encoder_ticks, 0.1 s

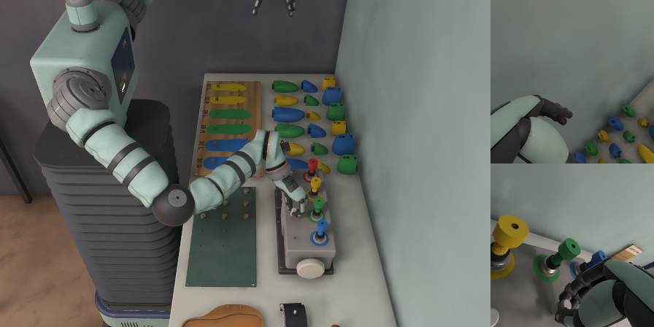R joints 48 44 -51 93 64 -115 131, 531 -257 984, 0 0 -100, 71 -70 0, 6, tips 13 29 104, 20 49 106, 5 47 106. L joints 112 66 -75 106 118 -101 97, 471 143 1347, 0 0 -100, -100 0 0, 81, tips 13 10 103, 18 -89 104, 3 -90 105. Torso joints 378. Base. Camera 411 -997 1873, -1 72 -70, 100 1 0
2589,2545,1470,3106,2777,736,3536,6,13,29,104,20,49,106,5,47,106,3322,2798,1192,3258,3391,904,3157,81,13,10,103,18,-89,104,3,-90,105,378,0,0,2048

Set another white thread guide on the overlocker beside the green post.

2584,2542,1466,3102,2766,747,3533,0,14,37,102,19,45,104,5,44,104,3322,2798,1192,3258,3391,904,3157,81,13,10,103,18,-89,104,3,-90,105,378,0,0,2048
